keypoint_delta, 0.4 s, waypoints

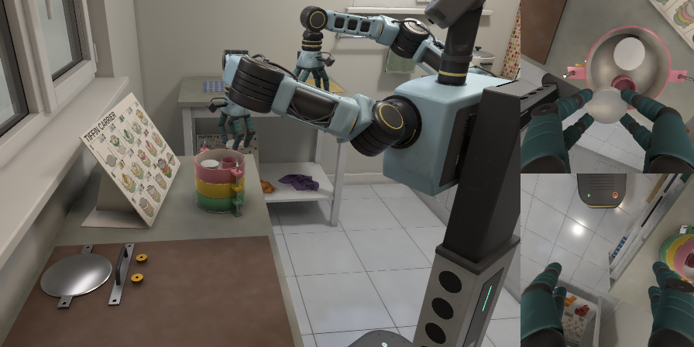R 158 334 1256, 0 100 0, -79 0 -61, 112, tips 19 -66 131, 19 66 131, -19 66 131, -19 -66 131. L -60 434 1091, -1 100 -2, -60 1 80, 33, tips 19 24 130, 19 -25 130, -19 -25 130, -19 25 130. Base. Camera 636, 1 44 90, 100 -2 0

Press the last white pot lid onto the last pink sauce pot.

R500500500500500500500500500 L521528555510500493491501516t499478491i501538481m501538481r501462481 B500500500
